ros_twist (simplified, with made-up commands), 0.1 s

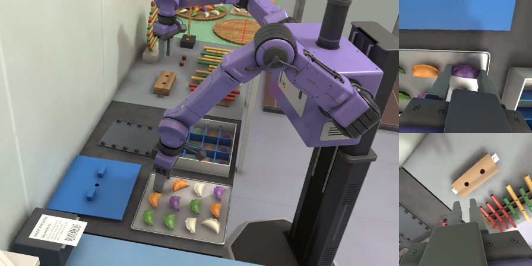R 440 -440 162, 0 0 -100, -77 -64 0, 18. L 530 104 21, 12 -7 -99, -49 -87 0, 51. Base. Camera 726 1117 926, -23 -79 -57, -97 22 9

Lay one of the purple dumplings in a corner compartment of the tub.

right_twist: {linear: {x: 0.000, y: 0.000, z: 0.000}, angular: {x: 0.00, y: 0.00, z: 0.00}}
right_gripper: {position: 0.018}
left_twist: {linear: {x: 0.003, y: -0.004, z: -0.002}, angular: {x: 0.00, y: 0.00, z: 0.00}}
left_gripper: {position: 0.048}
cmd_vel: {linear: {x: 0.000, y: 0.000}, angular: {z: 0.00}}
